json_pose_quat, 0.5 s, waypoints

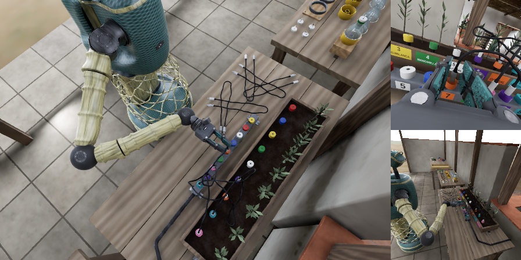R 780 -260 88, 99 -6 -9, -6 -100 0, 26. Camera 931 -605 1100, -28 30 -91, 81 59 -5
{"arm": {"position": [0.780, -0.260, 0.088], "rotation": [0.022, 0.737, -0.023, 0.675], "gripper": 0.026}}

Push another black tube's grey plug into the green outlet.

{"arm": {"position": [0.682, -0.233, 0.119], "rotation": [0.013, 0.826, -0.022, 0.564]}}
